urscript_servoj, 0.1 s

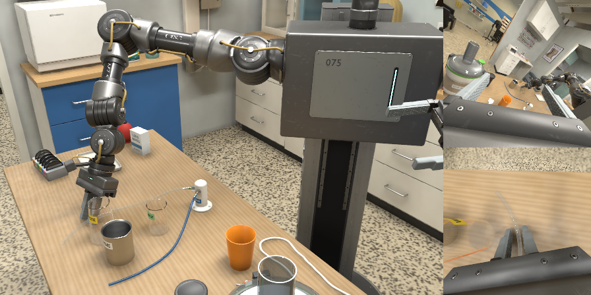R joints 40 105 -87 113 -18 -20 -62, 305 -663 17, 42 -21 -88, -45 -89 0, 21. L joints 57 46 -40 141 -37 -9 -63, 420 49 364, 26 -96 -7, -88 -27 39, 110. Torso joints 666. Camera 1096 -141 665, -87 -17 -45, -19 98 -1
servoj([0.6911, 1.8278, -1.5152, 1.9799, -0.3219, -0.3543, -1.0859]) # right
rq_move(205) # right
servoj([0.9891, 0.8042, -0.7034, 2.4669, -0.6471, -0.1625, -1.0987]) # left
rq_move(0) # left
set_torso([0.666])

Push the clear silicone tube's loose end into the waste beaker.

servoj([0.6852, 1.8128, -1.5289, 1.9644, -0.3022, -0.3549, -1.0927]) # right
servoj([0.9913, 0.8006, -0.7055, 2.4647, -0.6492, -0.1645, -1.0986]) # left
